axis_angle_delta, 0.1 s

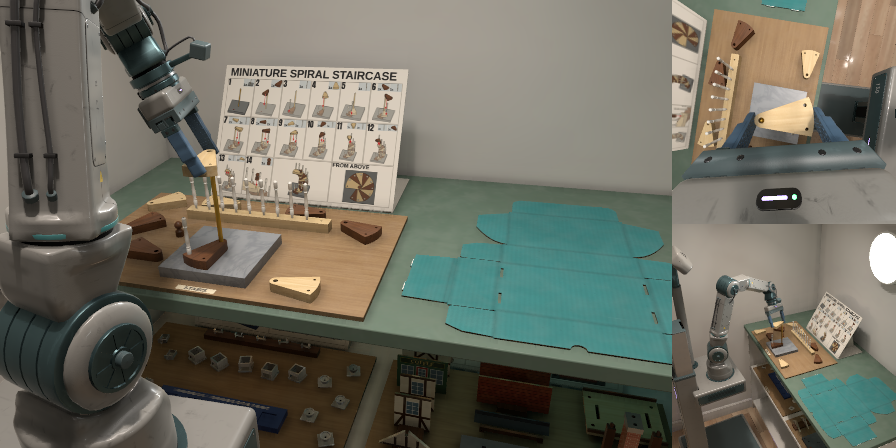R 470 53 211, 8 -40 -91, -98 -20 0, 81. Camera -319 -362 511, 87 22 -44, 23 -97 -3

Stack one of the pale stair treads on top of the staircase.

position: 0.0 -0.1 -3.3; gripper: 7.1
